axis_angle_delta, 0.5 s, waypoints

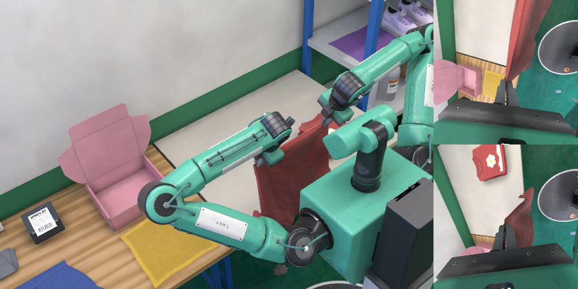R 335 -124 1172, 39 -1 -92, -92 -1 -39, 4. L 335 156 1171, 38 0 -92, -92 0 -38, 3. Base. Camera -503 780 2243, 63 -36 -69, -57 -82 -9

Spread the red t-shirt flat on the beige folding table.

right position: 1.2 -0.4 -5.4; rotation: 0.10 1.00 0.00 4.8; gripper: 0.0
left position: 1.2 -0.3 -5.3; rotation: 0.02 1.00 0.02 4.8; gripper: 0.1
base: 0.0 0.0 0.0
